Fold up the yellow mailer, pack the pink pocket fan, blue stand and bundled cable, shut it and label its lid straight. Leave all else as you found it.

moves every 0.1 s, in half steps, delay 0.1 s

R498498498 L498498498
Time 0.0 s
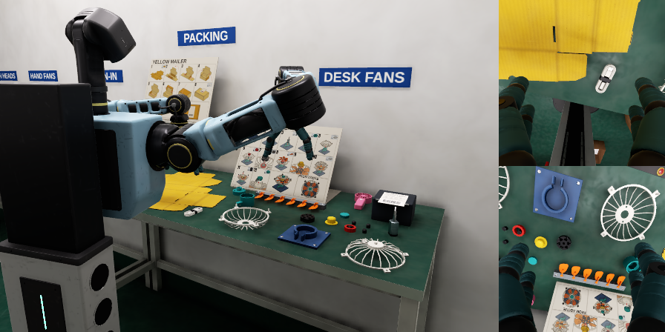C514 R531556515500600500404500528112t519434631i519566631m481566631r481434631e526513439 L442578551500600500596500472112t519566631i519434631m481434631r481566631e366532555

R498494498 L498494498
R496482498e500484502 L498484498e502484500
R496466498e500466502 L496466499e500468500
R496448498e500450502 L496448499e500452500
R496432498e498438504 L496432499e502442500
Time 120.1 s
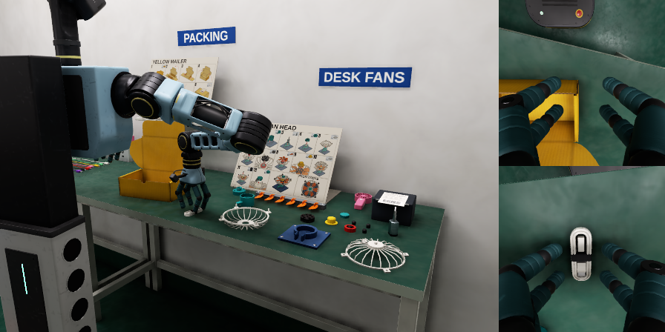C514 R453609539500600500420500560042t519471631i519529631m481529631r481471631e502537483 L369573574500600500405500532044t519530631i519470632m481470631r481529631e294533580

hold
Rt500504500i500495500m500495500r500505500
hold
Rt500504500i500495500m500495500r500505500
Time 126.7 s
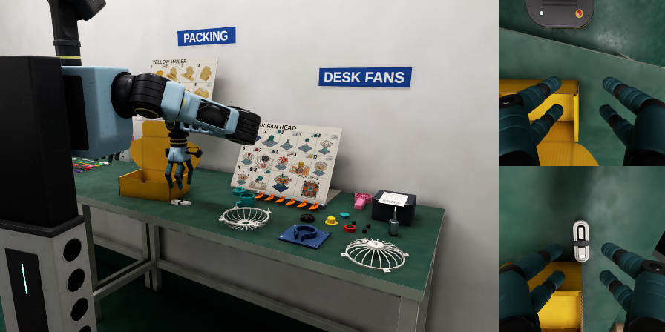C514 R439594562500600500468500405042t519471631i519529631m481529631r481471631e496537512 L369573574500600500405500532044t519530631i519470632m481470631r481529631e294534580

R498530498
R498558500
R498574500
R500572498502500498500
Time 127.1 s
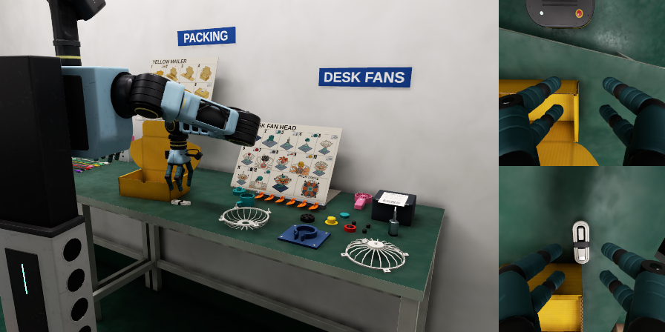C514 R438599562500600500468500405042t519471631i519529631m481529631r481471631e495539511 L369573574500600500405500532044t519530631i519470632m481470631r481529631e294534580

R500562498
R500554498
R498536498
R498520498
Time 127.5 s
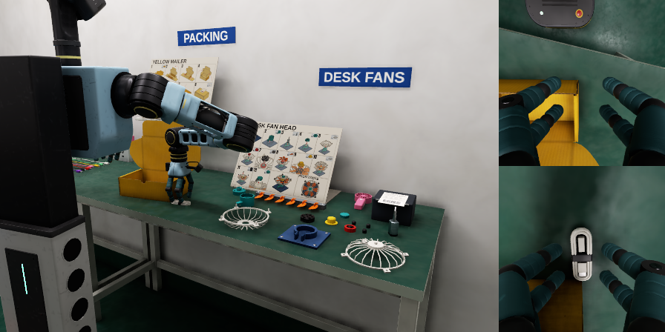C514 R438609562500600500468500405042t519471631i519529631m481529631r481471631e494542511 L369573574500600500405500532044t519530631i519470632m481470631r481529631e294534580

hold
Rt500505500i500495500m500495500r500505500
hold
Rt500505500i500495500m500495500r500505500
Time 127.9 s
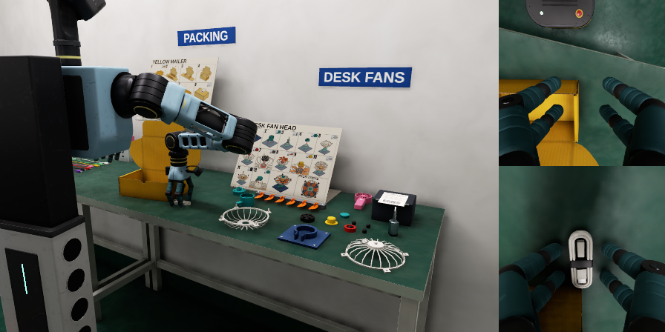C514 R438611562501600501468501405038t519473631i519528631m481528631r481473631e494543511 L369573574500600500405500532044t519530631i519470632m481470631r481529631e294534580

Rt500505500i500495500m500494500r500505500
Rt500505500i500495500m500494500r500505500
Rt500505500i500495500m500494500r500505500
Rt500505500i500495500m500494500r500505500
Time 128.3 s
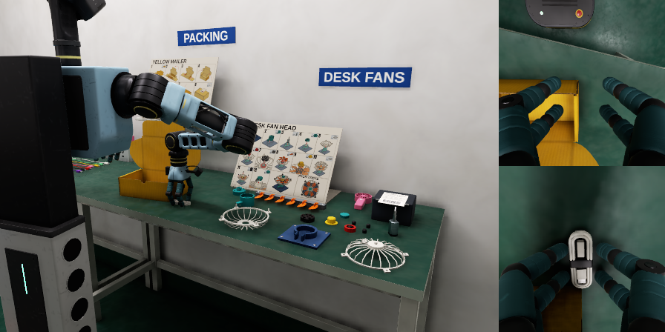C514 R438611562500600501468501405026t519479631i519522631m481521631r481479631e494543511 L369573574500600500405500532044t519530631i519470632m481470631r481529631e294534580

Rt500505500i500495500m500494500r500505500
Rt500502499i500496498m500495498r500504498
Rt500506497i500490496m500489496r500511496
Rt500510496i500484494m500483493r500516494
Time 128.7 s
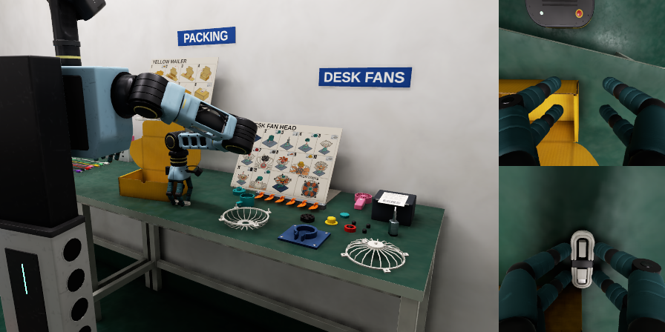C514 R438611562500600501468501405023t519481631i519520631m481519632r481480631e494543511 L369573574500600500405500532044t519530631i519470632m481470631r481529631e294534580

Ri500484494r500517493
Rr500516494
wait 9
R502482496e506486503
R505462495
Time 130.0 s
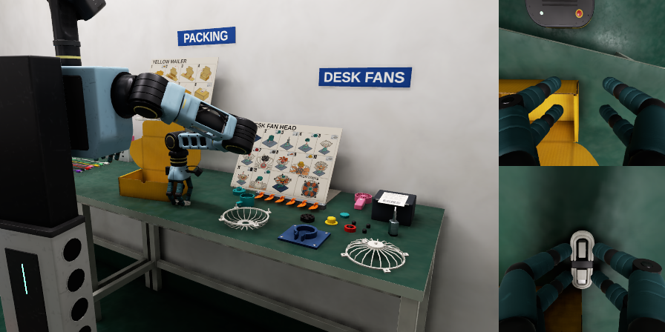C514 R438611562500600501468501405021t519482630i519519631m481518631r481481631e494542511 L369573574500600500405500532044t519530631i519470632m481470631r481529631e294534580

R505432495
R505408495
R502384496500502500500
R500374500498508500500
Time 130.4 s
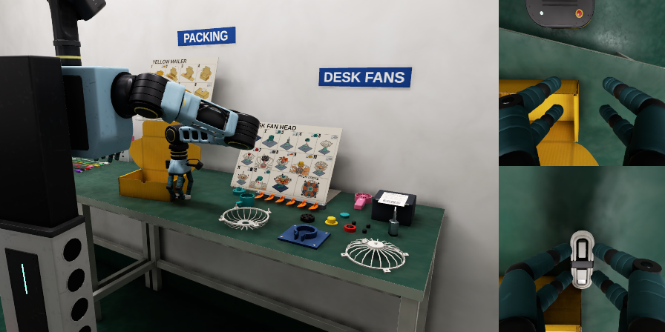C514 R439600561500600501468501405021t519482630i519519631m481518631r481481631e496537511 L369573574500600500405500532044t519530631i519470632m481470631r481529631e294534580

R488390513498528500500
R479420525498548500500
R467456536500564500500
R462478542500570500500
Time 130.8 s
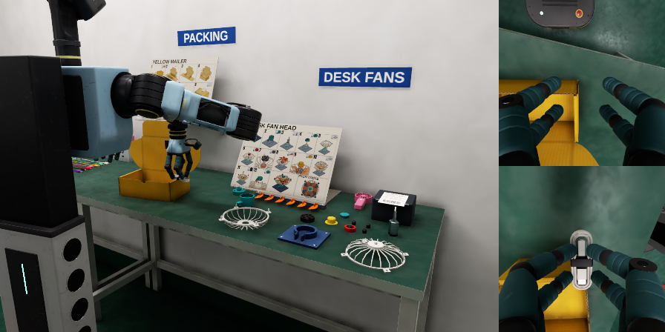C514 R437584564500600501454501411009t519487629i519512628m481518631r481481631e495534516 L369573574500600500405500532044t519530631i519470632m481470631r481529631e294534580

R460492543500572500500
R460496543500574500500
R460498543502574500500
R460500543502574500500
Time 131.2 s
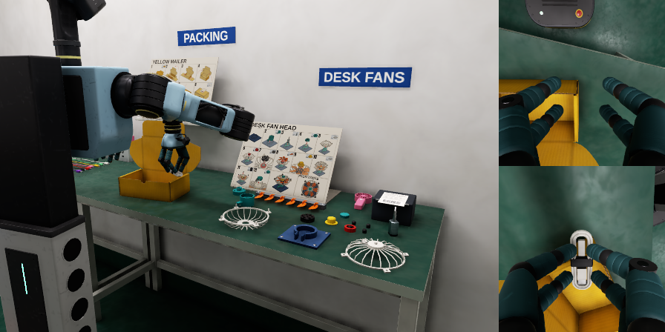C514 R431583571501600500423500436009t519487629i519512628m481518631r481481631e489536524 L369573574500600500405500532044t519530631i519470632m481470631r481529631e294534580

R460500543502574500500
R462500543502576502500
R462498543502576502500
R462498543502574500500
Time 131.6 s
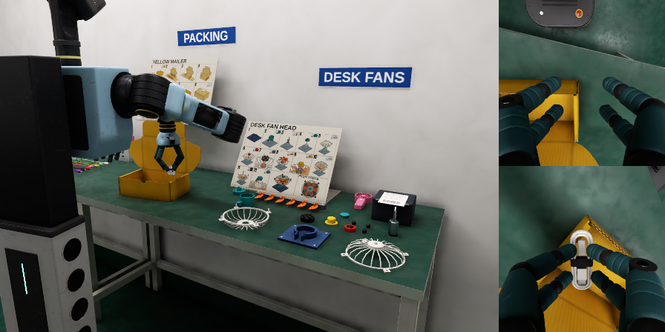C514 R425583578501600500404501471009t519487629i519512628m481518631r481481631e482539530 L369573574500600500405500532044t519530631i519470632m481470631r481529631e294534580

R462498543502574500500
R462500542502572500500e455502537
R465498538502568500500
R470498532502558500500
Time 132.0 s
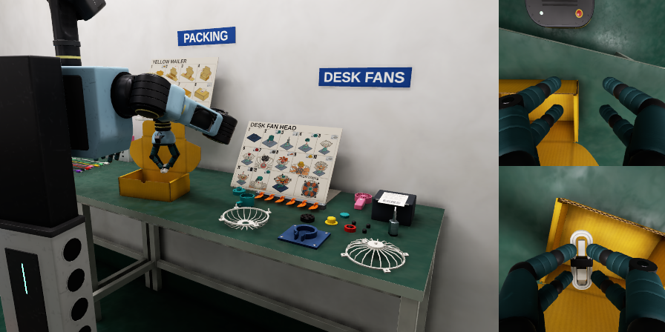C514 R419583585501600500401501511009t519487629i519512628m481518631r481481631e475540536 L369573574500600500405500532044t519530631i519470632m481470631r481529631e294534580

R479498521502540500500
hold
hold
hold
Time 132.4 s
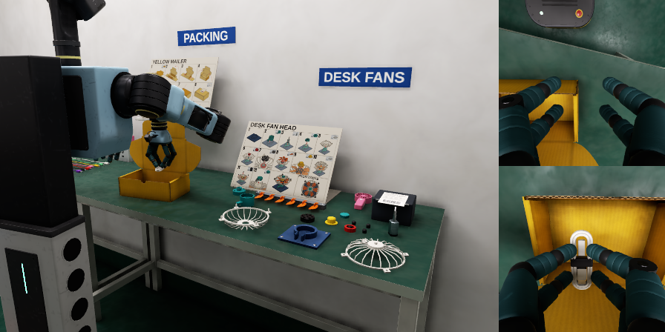C514 R416583588501600500405501532009t519487629i519512628m481518631r481481631e472540538 L368573574500600500405500532044t519530631i519470632m481470631r481529631e294534580

hold
R500532498
R500566498
R500600498
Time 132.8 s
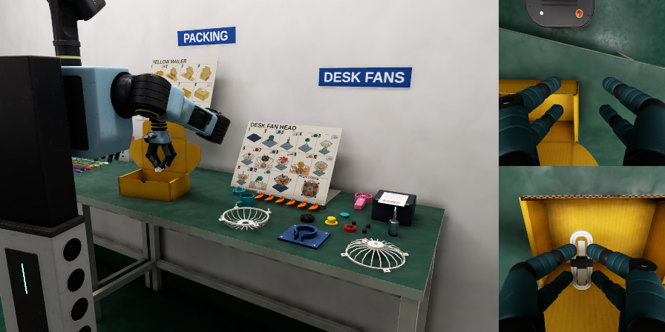C514 R416586589501600500405501532009t519487629i519512628m481518631r481481631e472541537 L368573574500600500405500532044t519530631i519470632m481470631r481529631e294534580

R502612498
R502600498
R500582498
R501566496
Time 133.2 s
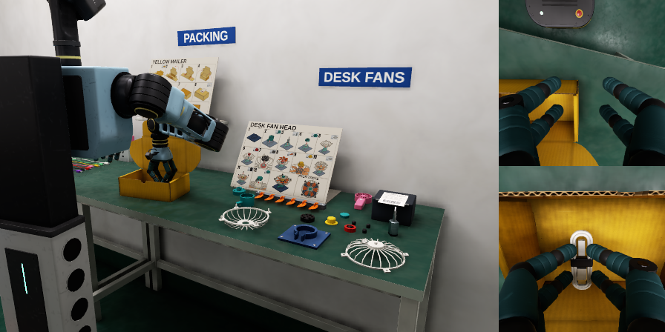C514 R416603589501600500405501532009t519487629i519512628m481518631r481481631e470547535 L369573574500600500405500532044t519530631i519470632m481470631r481529631e294534580

R501554496t500503499i500494498m500488496r500512496
R501536496t500501500i500498500m500496499r500504499
R500520498t500499500i500501500m500501500r500499500
Rt500497500i500503500m500506501r500493501
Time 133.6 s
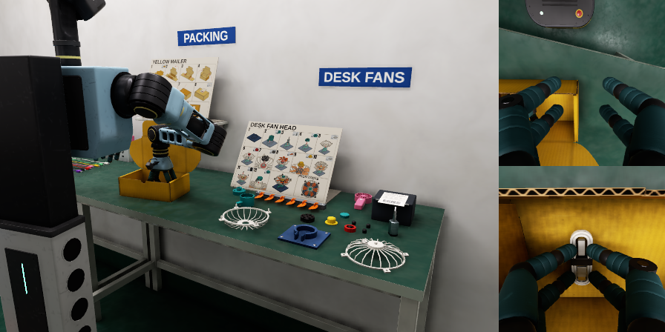C514 R416609589501600501405501532009t519487629i519512629m481515630r481485630e469549534 L369573574500600500405500532044t519530631i519470632m481470631r481529631e294534580

Rt500494500i500506500m500509501r500491501
Rt500487502i500514502m500512501r500487501
Rt500483503i500517503m500508500r500492500
Rt500482504i500518503r500496500
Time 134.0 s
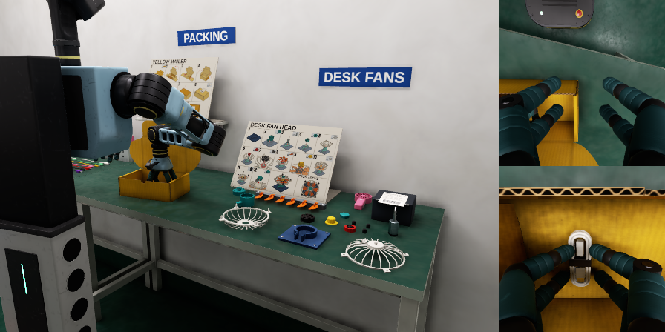C514 R416610589501600500405501532028t519478630i519522630m481526631r481474631e469549534 L368573574500600500405500532044t519530631i519470632m481470631r481529631e294534580

Ri500507502m500501500
Rt500500501i500501501
Rt500504500i500497500
hold
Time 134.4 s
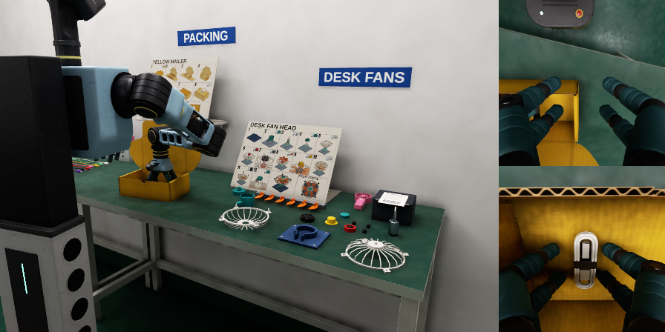C514 R416610589501600501405501532042t519470632i519529631m481527631r481473631e469549534 L369573574500600500405500532044t519530631i519470632m481470631r481529631e294534580

hold
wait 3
R500492498
R500466498
R500432498
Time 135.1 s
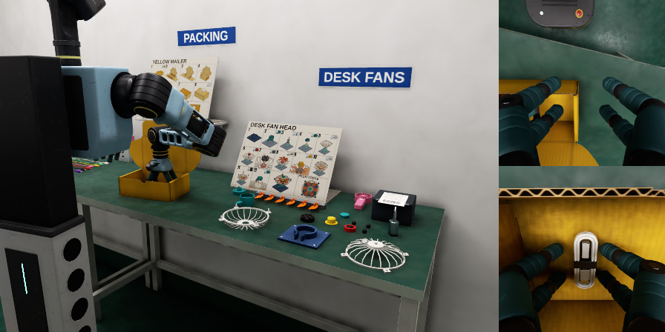C514 R416610589501600501405501532039t519472631i519527631m481527631r481473631e469549534 L369573574500600500405500532044t519530631i519470632m481470631r481529631e294534580

R500396498
R503374494t500497500i500503500m500504500r500497500
R520370484
R542382473e545454494
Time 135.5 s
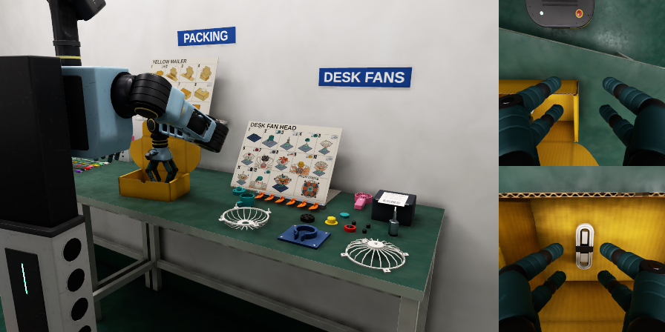C514 R416594588501600501405500532041t519471631i519528631m481528631r481472631e472544536 L369573574500600500405500532044t519530631i519470632m481470631r481529631e294534580

R574410455
R599440440
R616460430
R625472425
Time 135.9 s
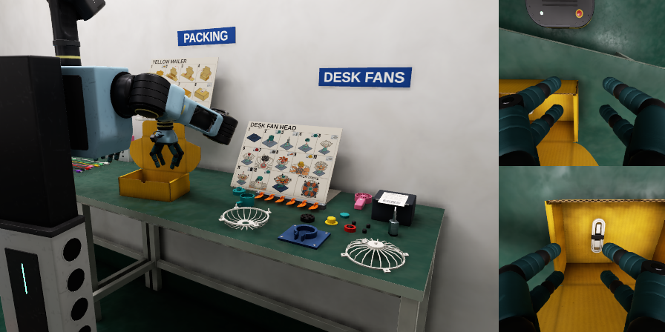C514 R427580582500600501405500532044t519470631i519530631m481531631r481470631e484539528 L368573574500600500405500532044t519530631i519470632m481470631r481529631e294534580

R627476424
R627476426
R625476425
R623476425
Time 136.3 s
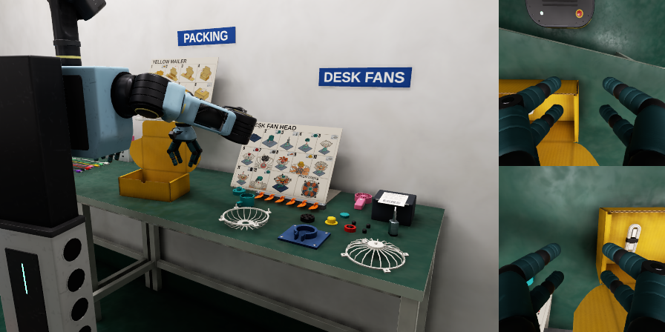C514 R446576571500600501405500532044t519470631i519530631m481531631r481470631e497535512 L369573574500600500405500532044t519530631i519470632m481470631r481529631e294534580

R612480430
R597482440
R566488458
hold
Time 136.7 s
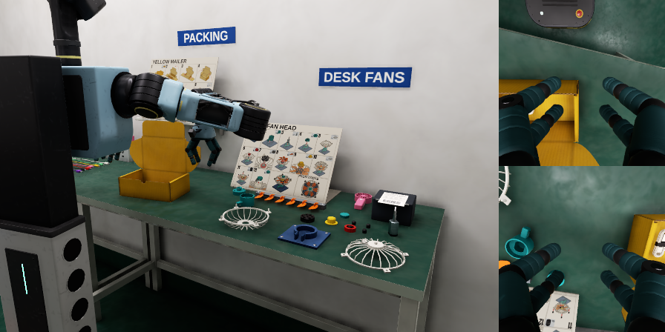C514 R464573561500600501405500532044t519470631i519530631m481531631r481470631e504529495 L369573574500600500405500532044t519530631i519470632m481470631r481529631e294534580

R513496492
hold
hold
hold
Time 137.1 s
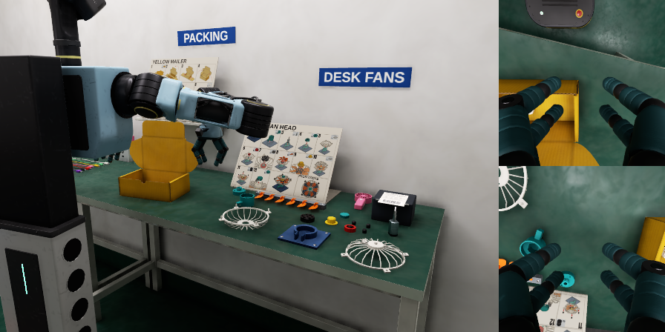C514 R467573560500600501405500532044t519470631i519530631m481531631r481470631e504528494 L369573574500600500405500532044t519530631i519470632m481470631r481529631e294534580

hold
B501496499
B503490497
B506482494
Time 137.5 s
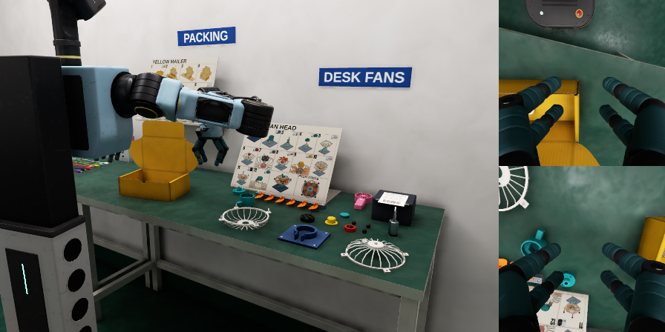C514 R468572560501600501405501532044t519470631i519530631m481531631r481470631e506528493 L370573574500600500405500532044t519530631i519470632m481470631r481529631e296534580

B509475491
R506502497 B511468488
B513461486
B514455484
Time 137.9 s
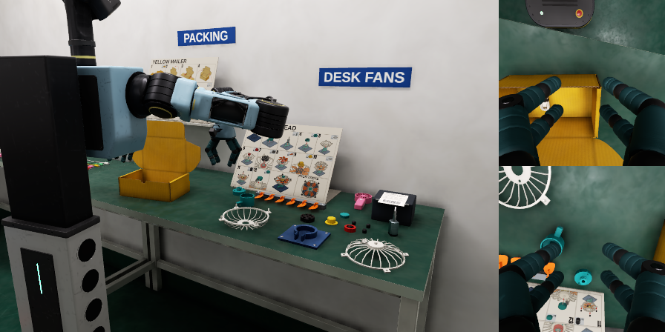C514 R484573557501600500406501535044t519470631i519530631m481531631r481470631e519528489 L386573574500600500406500535044t519530631i519470632m481470631r481529631e312534582

B516449483
B518445481
B520440479
B521436477
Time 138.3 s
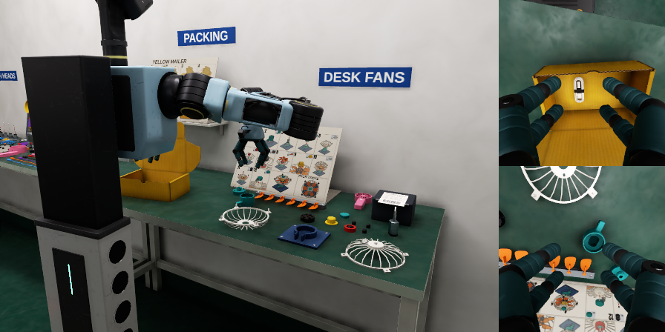C514 R511573550501600501409501540044t519470631i519530631m481531631r481470631e542528481 L414573573500600500409500540044t519530631i519470632m481470631r481529631e341534585

B521432476
B522430475
B522429475
B523428475
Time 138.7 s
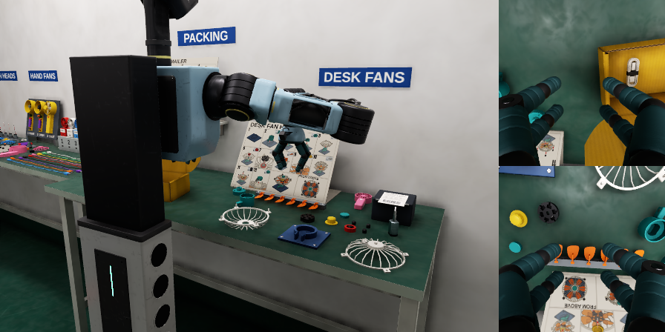C514 R545573539501600500412500547044t519470631i519530631m481531631r481470631e571528468 L450573569500600500412500547044t519530631i519470632m481470631r481529631e377534586

B523428475
B523429475
B522431475
B521433476
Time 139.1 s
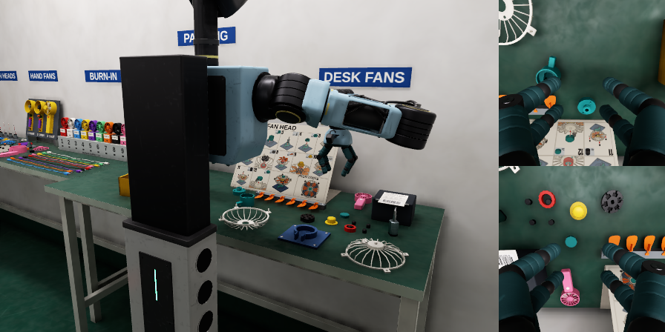C514 R579573526501600500415500553044t519470631i519530631m481531631r481470631e600528453 L487573562500600500415500553044t519530631i519470632m481470631r481529631e415534585

B520436477
B519440479
B518445481
B516451483
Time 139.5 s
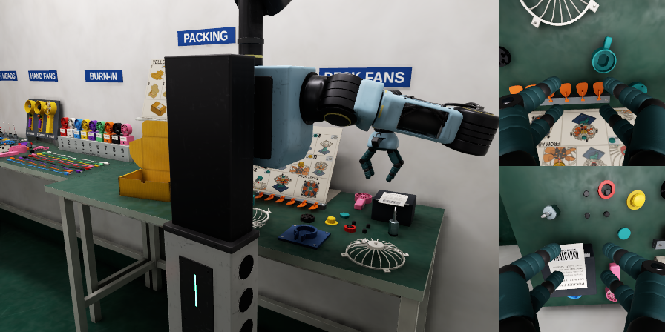C514 R607573513501600501419500558044t519470631i519530631m481531631r481470631e624528439 L517573554500600500419500558044t519530631i519470632m481470631r481529631e447534582

B514456485
B512462487
B510469489
B508477491
